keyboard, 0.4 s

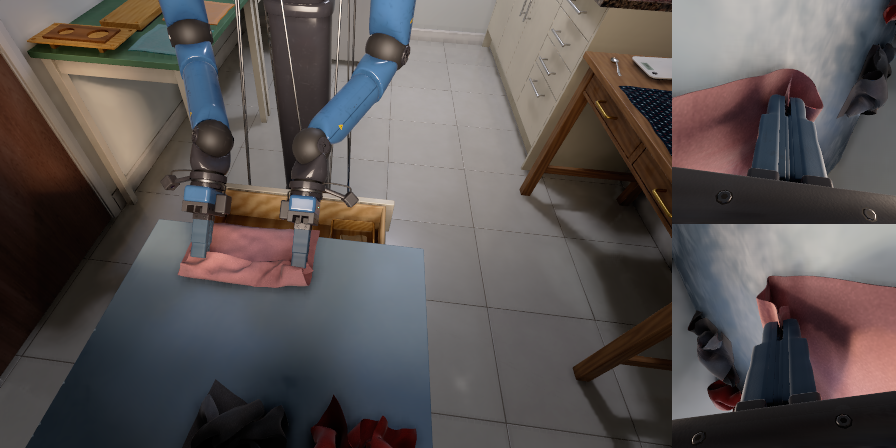R -250 581 417, -8 61 -79, 7 79 61, 2. L -55 580 396, -9 61 -78, -6 -79 -61, 2. Base. Camera 727, 2 76 65, 100 -3 0

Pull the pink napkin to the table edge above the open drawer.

R> w3 L> r1 w3
